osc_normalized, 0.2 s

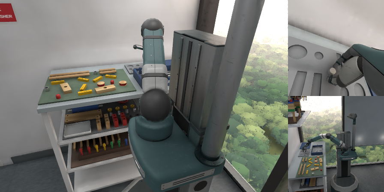R -136 -705 29, 13 -7 -99, -47 -88 0, 13, tips 15 27 124, 15 67 126, 7 43 70. Base. Camera 259 480 460, -27 -83 -49, -95 31 1

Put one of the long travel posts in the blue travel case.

[0.001, 0.001, 0.126, 0.006, 0.029, 0.043, 0.72, 0.000, 0.000, 0.000, 0.000, 0.000, 0.000, -0.003, -0.001, 0.009, 0.000, 0.000, 0.000]
